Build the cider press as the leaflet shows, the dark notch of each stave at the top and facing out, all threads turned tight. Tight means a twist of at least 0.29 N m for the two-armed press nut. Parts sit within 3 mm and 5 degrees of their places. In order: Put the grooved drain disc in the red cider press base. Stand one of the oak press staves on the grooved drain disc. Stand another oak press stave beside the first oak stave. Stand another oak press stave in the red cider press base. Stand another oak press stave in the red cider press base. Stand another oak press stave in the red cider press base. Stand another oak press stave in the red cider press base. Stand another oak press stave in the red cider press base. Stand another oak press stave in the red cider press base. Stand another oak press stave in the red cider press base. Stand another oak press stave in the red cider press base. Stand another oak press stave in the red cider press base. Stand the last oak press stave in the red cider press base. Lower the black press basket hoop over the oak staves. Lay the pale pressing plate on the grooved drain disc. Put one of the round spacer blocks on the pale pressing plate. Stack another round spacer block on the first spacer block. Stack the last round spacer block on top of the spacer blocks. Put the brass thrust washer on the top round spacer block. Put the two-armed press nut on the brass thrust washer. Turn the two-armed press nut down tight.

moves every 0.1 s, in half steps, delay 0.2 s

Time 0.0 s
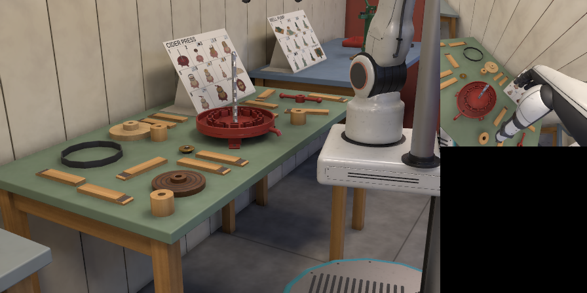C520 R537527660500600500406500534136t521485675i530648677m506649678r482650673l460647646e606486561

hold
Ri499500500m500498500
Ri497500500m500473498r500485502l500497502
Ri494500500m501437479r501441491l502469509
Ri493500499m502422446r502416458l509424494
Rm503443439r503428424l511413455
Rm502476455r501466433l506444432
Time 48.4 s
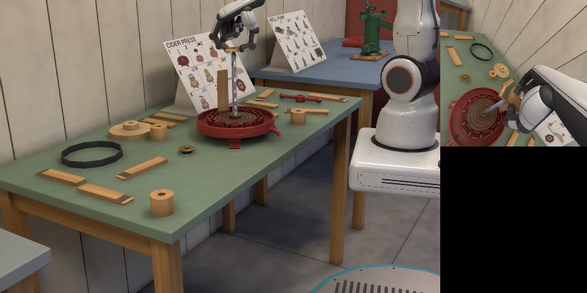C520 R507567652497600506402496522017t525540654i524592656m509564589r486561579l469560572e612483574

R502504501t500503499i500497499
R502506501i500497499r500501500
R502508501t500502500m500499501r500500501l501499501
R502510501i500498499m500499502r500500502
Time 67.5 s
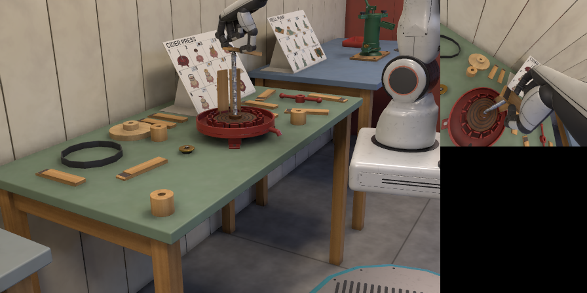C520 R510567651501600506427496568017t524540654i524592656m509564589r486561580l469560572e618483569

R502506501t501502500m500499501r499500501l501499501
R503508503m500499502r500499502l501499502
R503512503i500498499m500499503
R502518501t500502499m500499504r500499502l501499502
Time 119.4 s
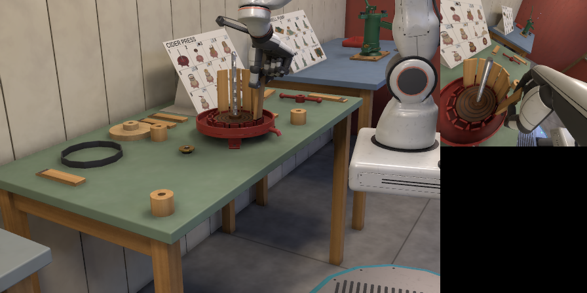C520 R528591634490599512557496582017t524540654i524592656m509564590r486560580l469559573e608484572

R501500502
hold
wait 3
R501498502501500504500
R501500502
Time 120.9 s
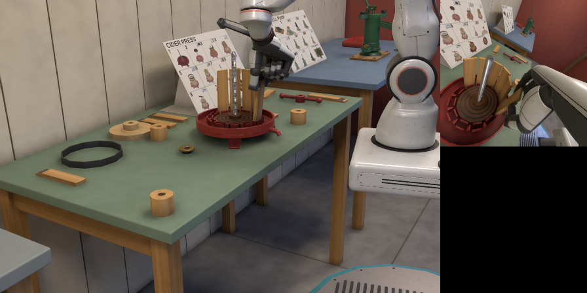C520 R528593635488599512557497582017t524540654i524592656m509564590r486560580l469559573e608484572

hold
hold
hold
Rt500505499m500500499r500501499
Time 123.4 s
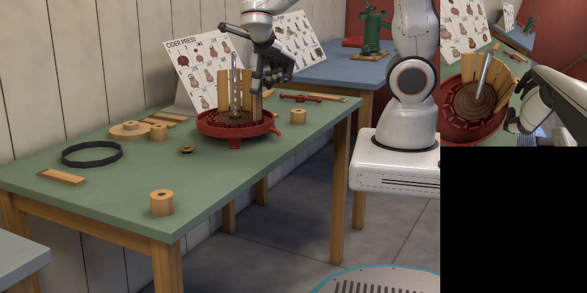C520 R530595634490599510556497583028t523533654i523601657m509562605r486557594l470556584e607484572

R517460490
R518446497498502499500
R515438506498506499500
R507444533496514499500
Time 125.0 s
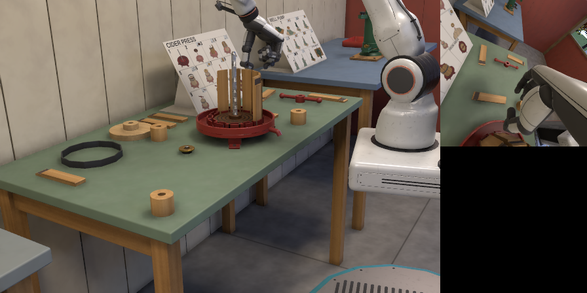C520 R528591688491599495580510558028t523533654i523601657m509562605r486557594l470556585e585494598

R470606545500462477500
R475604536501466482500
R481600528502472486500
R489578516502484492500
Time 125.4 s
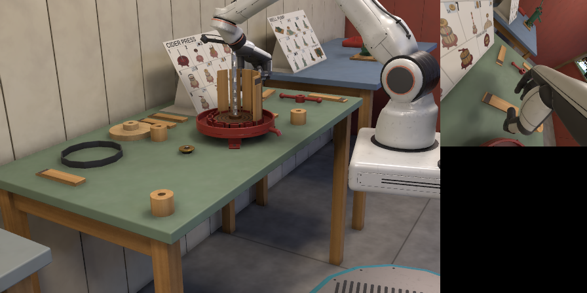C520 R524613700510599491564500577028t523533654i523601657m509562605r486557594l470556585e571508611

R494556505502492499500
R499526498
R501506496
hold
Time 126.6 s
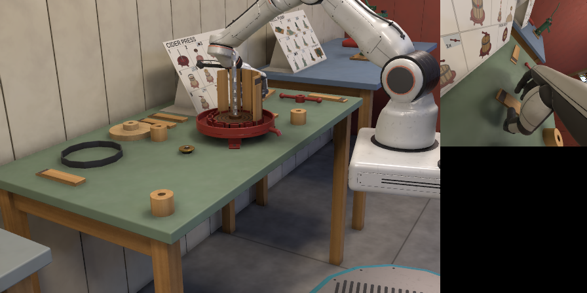C520 R522629704516598493555497583028t523533654i523601657m509562605r486557594l470556585e564517616

hold
R500502500
R500512500
R500518500
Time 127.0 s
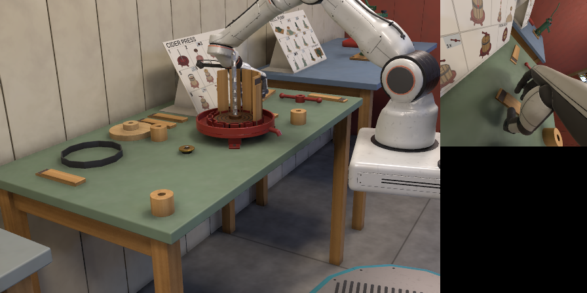C520 R522628703516598493555497583028t523533654i523601657m509562605r486557594l470556585e565517616

R500518500
R502514499500500500500
R502508499
R502504499
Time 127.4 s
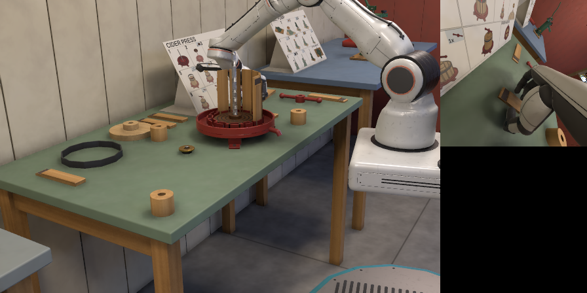C520 R521632704516598493555497583028t523533654i523601657m509562605r486557594l470556585e563519617

R501504498
R501506498
hold
Rt502507501i501495501
Rt502513501i501489501
R502504499t502513501
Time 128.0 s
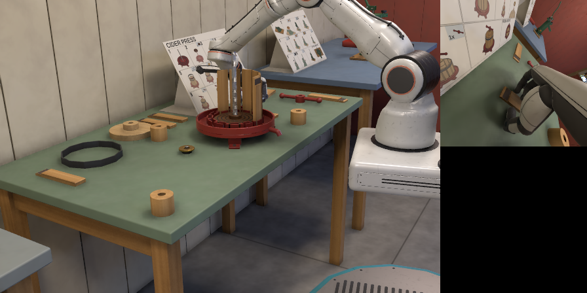C520 R521633704516598493555497583027t522533654i523601656m509562605r486557594l470556585e563519617

R503504497i502488500
Rt500497499i501498499r500500499
Rt500503496i501492495m500500496r500501496l500500497
Rt501510494i502487493m500499495r500500496l500500496
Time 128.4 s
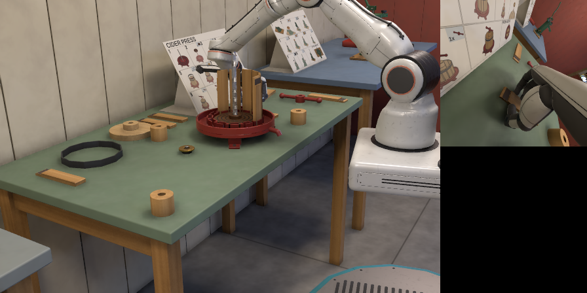C520 R521633704516599494555496583015t524541656i524594658m509562605r486557594l470556585e563519617

Rt501513495i502487494r500500496l501500496
Rt501515496i502486496m500500495r500500496l501501496
Rm500500495r500500496
Rt502514496r500501496l501501497
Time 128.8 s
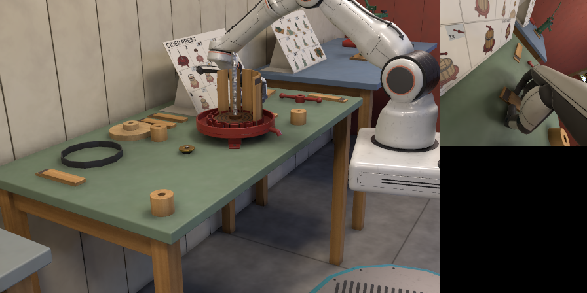C520 R521634704516598493555497583015t524540653i525592655m509561601r486557590l470556581e563519617

Rm500500496r499501496l500501497
Rm500500496r499501496l500501497
R503492497
R501472496m500501496r500501497l500501497
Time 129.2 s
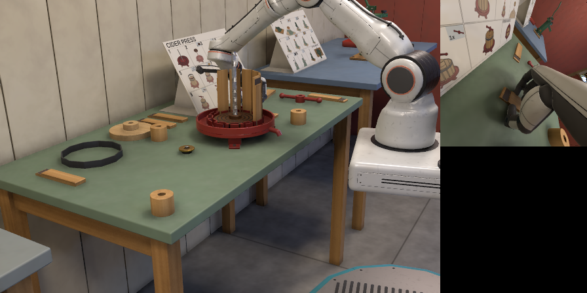C520 R521633704516598493555497583015t524540654i524592656m509561595r486558585l470557577e563519617

R500444500
R500420500
R502410501t502515494i503486494m500502499r499502498l500501499
R500408500
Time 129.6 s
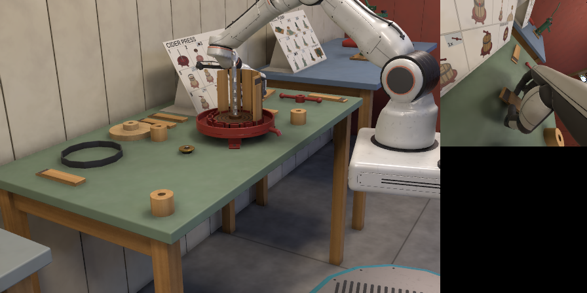C520 R521628704516598493555497583015t524540654i524592656m509562590r486558581l469559573e565517616

R500406500
R500406500
R502408499
R502410499
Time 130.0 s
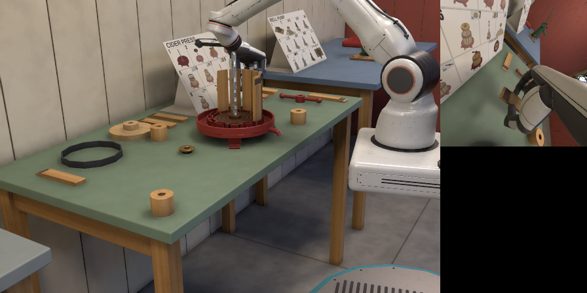C520 R521608704516599493555497583016t524540654i525592656m509564589r485560580l469560573e569510612

R500408500
R500408500
R502416501
R502434501
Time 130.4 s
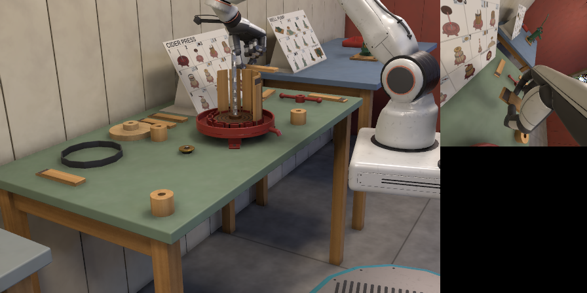C520 R521588704516599493555497583016t524540654i525592656m509564589r485560580l469560573e572506609

R501460498
R501482498
hold
hold
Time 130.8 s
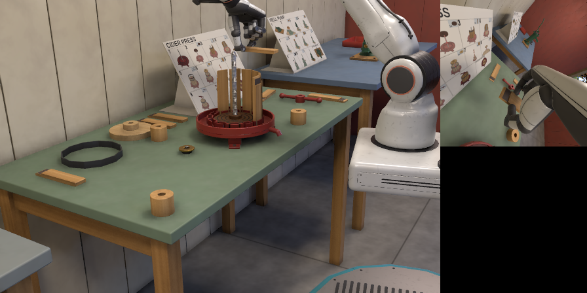C520 R521574704516599493555497583016t524540654i525592656m509564589r485560580l469560573e573505608

R502498499
hold
hold
R502498499
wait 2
B502502500
B507508500
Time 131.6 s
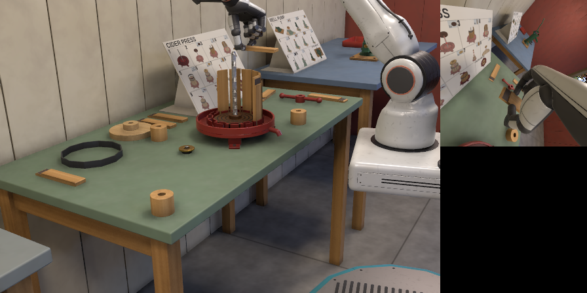C520 R521574704516598493555497583016t524540654i525592656m509564589r485560580l469560573e573505608

R501498498501500498500 B514517500
B521526499
B527533499
B532539499
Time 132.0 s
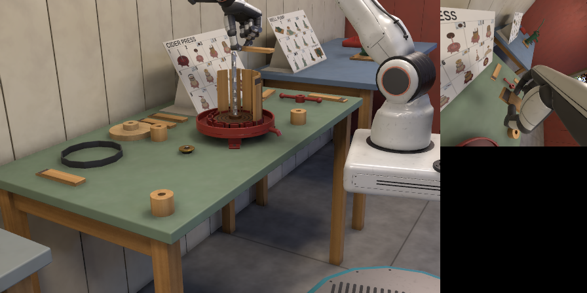C520 R516574701516598493555497583016t524540654i525592656m509564589r485560580l469560573e569505606

B536545499
B540549499
B542551499
B542552499
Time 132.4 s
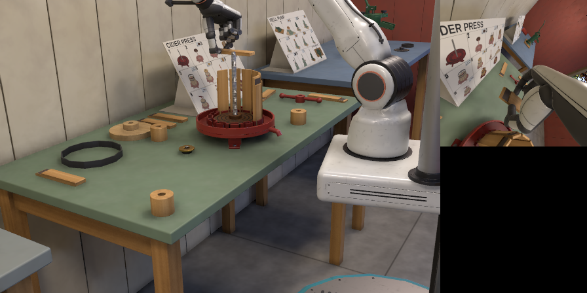C520 R497574689516598493556497583016t524540654i525592656m509564589r485560580l469560573e551505595

B540550499
B538547500
B535543500
B530537499
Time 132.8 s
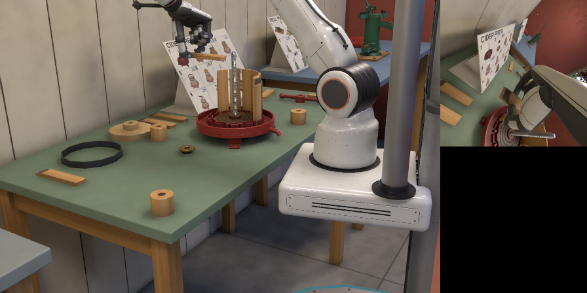C520 R473574675517598493556497583016t524540654i525592656m509564589r485560580l469560573e527505581

B525531499
B518522500
B511513500
hold
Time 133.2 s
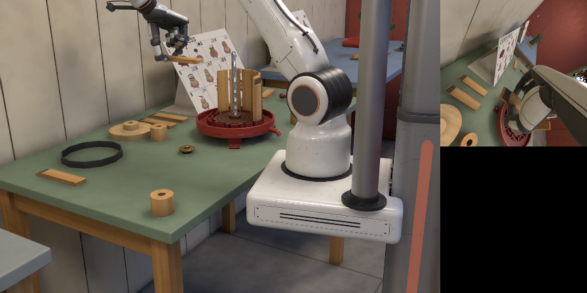C520 R456574664517598493556496583016t524540654i525592656m509564589r485560580l469560573e508505569

hold
R504494501 B500500500
R502478499
R507458496500504500500
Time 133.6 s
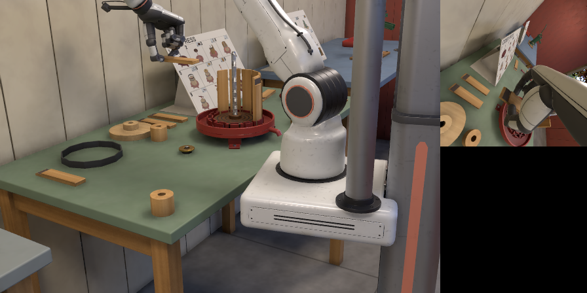C520 R454574663517598493556496583016t524540654i525592656m509564589r485560580l469560573e505505567

R534444491499512502500
R563442483499520504500
R591448474501530504500
R609460467501538504500
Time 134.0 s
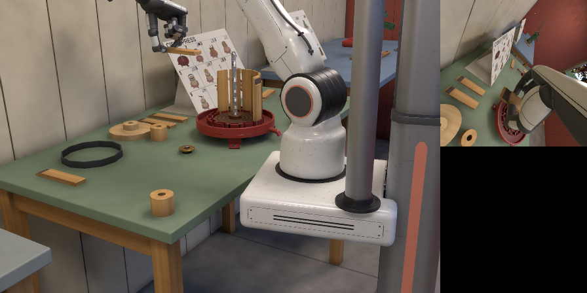C520 R459565662515599492561497579016t524540654i525592656m509564589r485560580l469560573e506504566

R621470464503540505500
R619478464503540503500
R622484460504542501500
R616494461504540499500t503515495i501486494r500501499
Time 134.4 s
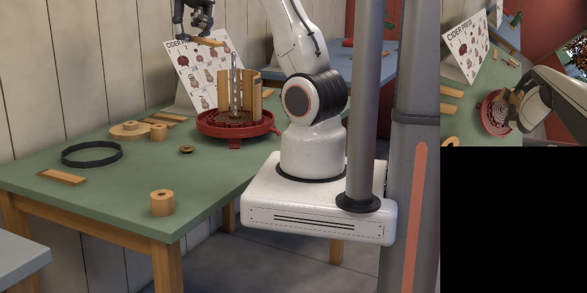C520 R478558656508599491577499563016t524540654i525592656m509564589r485560580l469560573e519494560

R602506463507536498500
R582520468505530497500
R550534479501518496500
R522540490499508496500
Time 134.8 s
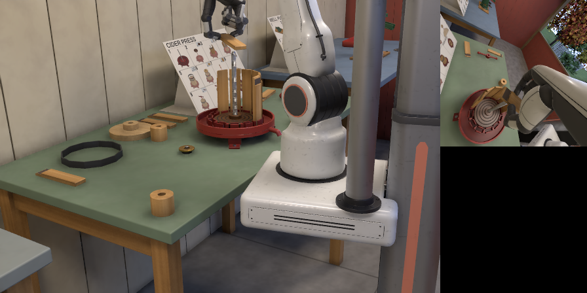C520 R504557647503600496593499536016t525540654i524592656m509564589r486561579l469560572e531488550

R507528496
hold
R502498499500500500500
hold
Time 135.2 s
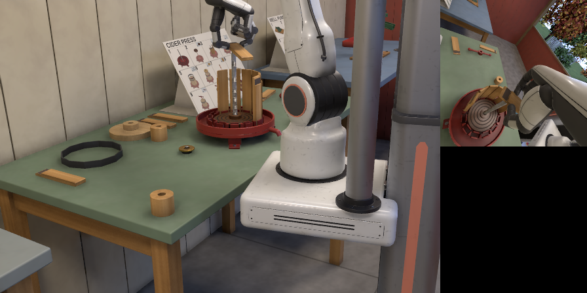C520 R508564645504600496595497530016t526540654i524591656m509564589r486561579l469560572e533487549

hold
R499508496501502498500t501513495i502487495
R500516494t501512496i502489496
R499518496t501511496i502490496
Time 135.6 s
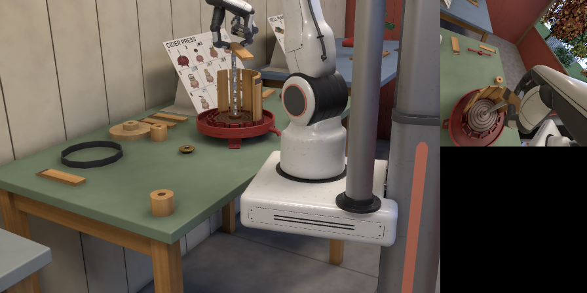C520 R509564645504600496595497530016t526540654i524591656m509564589r486561579l469560572e533487548

R501514496t500510496i501491496
R501508496t500509497i501491497
Ri501492497
Rt501508498
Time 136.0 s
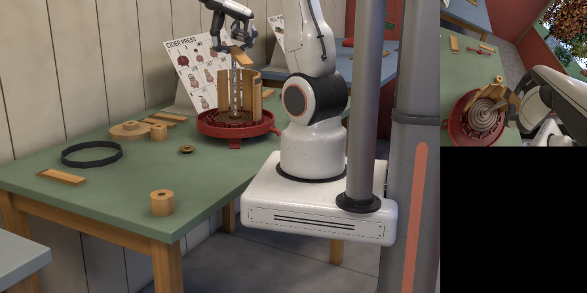C520 R509567644505600496596496529017t525540654i525592655m509564589r486561579l469560572e533487549

hold
Rt501507498i501493498
Rt500505499i500495499
Rt500504499i500496499
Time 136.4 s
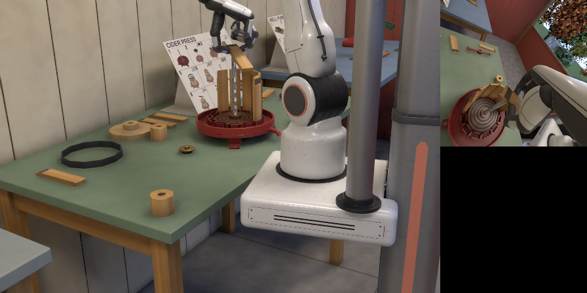C520 R509567644505600497596496529017t525540654i525592655m509564589r486561579l469560572e533487549

R501504498t500503499i500497499
R501504498t500502499i500497499r500501500
R501506498t500502500m500499501r500500501l501499501
R501510496i500498500m500499502r500500502l501499502
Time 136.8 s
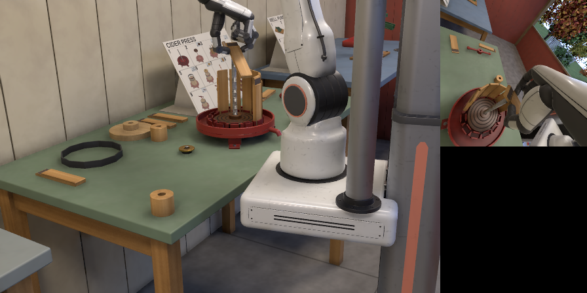C520 R509567644505600496596496529017t525540654i524592656m509564589r486561579l469560572e533487549

R501514496m500499503r500499503
R501518496m500499503l501499502
R501520498m500499503r500499502l501499502
R501520498r500499502
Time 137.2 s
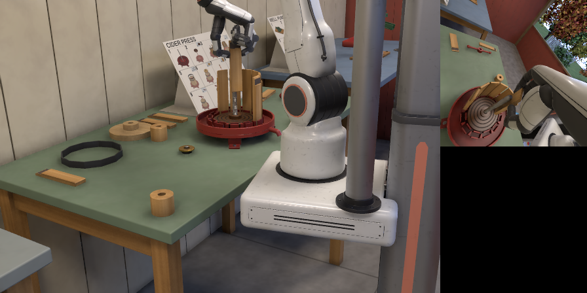C520 R509570643505600496596496529018t525539655i524593657m509563592r486560582l469559574e533487549

R501518498t500501499m500500502l501499502
R501514498r500500501
Rm500500502r500500501
hold
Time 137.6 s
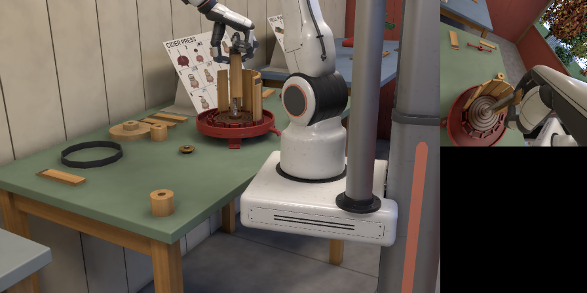C520 R509575643505600496596496529017t524539655i524593657m509562595r486559584l470557577e532487549

R502498499t501503500
hold
R501500496502500501500t501504499i501497499r500500501l500500501
R505504483504500501500t500506498i501494498m500500498r500500499l500501499
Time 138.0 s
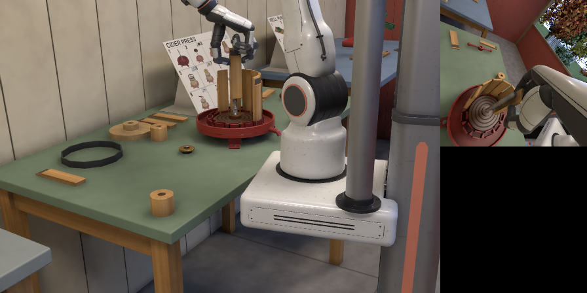C520 R509575643505600496596496529017t525539655i524593657m509562596r486559585l470557577e532487549

R512508466508500500500t500507498m500501496r499501497l500501497
R517512449512498501500m500500496
R522514440512496501500i501494497m500501496r500501496l500501497
R526516439508492502500m500501497r500501497l500501498
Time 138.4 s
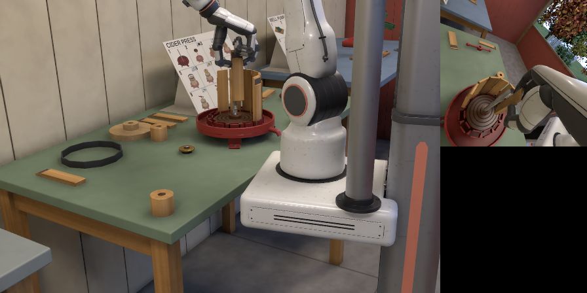C520 R510577639505600500596495529017t525540655i524592657m509563593r486559583l469558575e534486546

R528516446504488501500l500501498
R528520460506486502500
R525524472507484504500
R519528485507488504500
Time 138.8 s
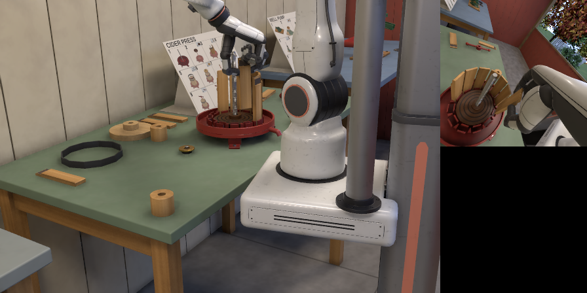C520 R516581627503600507593494536017t525540655i524592656m509564590r486560580l469559573e544483532

R511530497507492504500
R503532503508496502500
R498526506508498502500
R497514503
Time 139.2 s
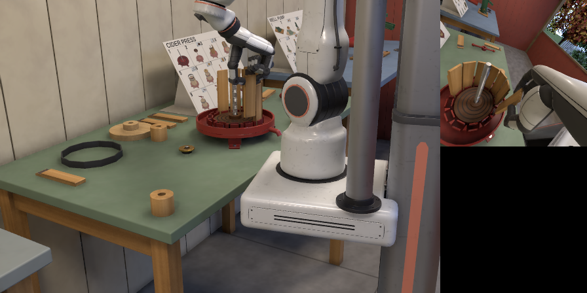C520 R519588625499599513590495543017t525540655i524592656m509564590r486560580l469559572e550483525

hold
R500498500
hold
hold
